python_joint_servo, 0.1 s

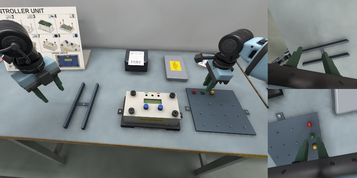R joints 110 41 -86 78 84 -87 -54, 597 -288 859, 0 -1 -100, 100 1 0, 23. L joints 134 61 -109 111 -84 83 -70, 471 319 917, -1 0 -100, 87 -48 -1, 55. Torso joints 391. Base. Head 4 50. Camera 197 5 1290, 64 5 -77, 7 -100 0
right.servo_j([1.914, 0.718, -1.500, 1.370, 1.462, -1.525, -0.935])
right.gripper.move(0.023)
left.servo_j([2.335, 1.059, -1.906, 1.941, -1.473, 1.446, -1.224])
left.gripper.move(0.055)
torso.move(0.391)
base.move(0.000, 0.000, 0.000)
head.move(0.071, 0.871)

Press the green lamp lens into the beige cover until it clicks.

right.servo_j([1.895, 0.714, -1.502, 1.364, 1.450, -1.508, -0.934])
